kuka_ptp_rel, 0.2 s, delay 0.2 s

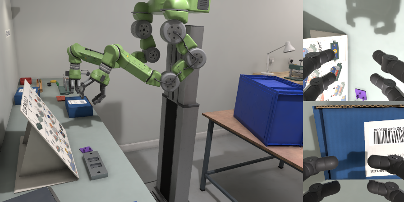R joints 5 -25 87 45 47 -130 -48, 495 -230 99, 7 0 -100, 0 100 0, 34, tips 18 -25 130, 18 25 131, -18 25 131, -18 -26 131. L joints -19 -45 77 90 28 -114 54, 470 108 163, 50 1 -87, -87 0 -50, 50, tips 19 33 147, 18 -33 147, -18 -33 147, -18 33 147. Torso joints 826. Base. Camera 676 1244 505, -41 -86 -29, -91 42 5

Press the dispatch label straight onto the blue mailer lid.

R: PTP_REL {A1 6.54, A2 -1.04, A3 1.15, A4 1.46, A5 1.95, A6 -1.47, A7 -5.23}
R: GRIP(34.4)
L: GRIP(50.3)
